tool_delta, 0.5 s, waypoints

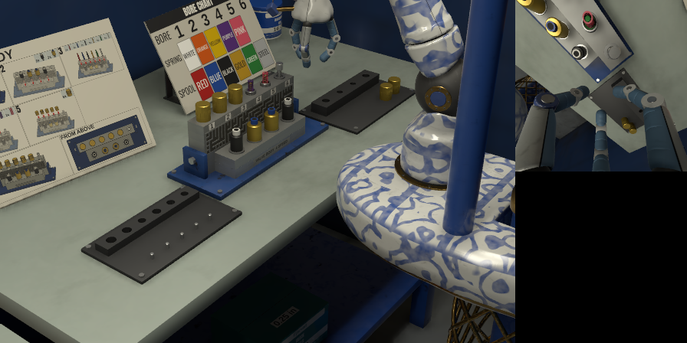R 113 755 1745, -1 100 0, 33 1 94, 41, tips 0 -29 147, 25 14 147, -25 14 147. Base. Camera 938, 0 52 86, 100 1 0

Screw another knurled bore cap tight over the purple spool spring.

R434594530499499424500t500500500i500500500m499500500 B500500500
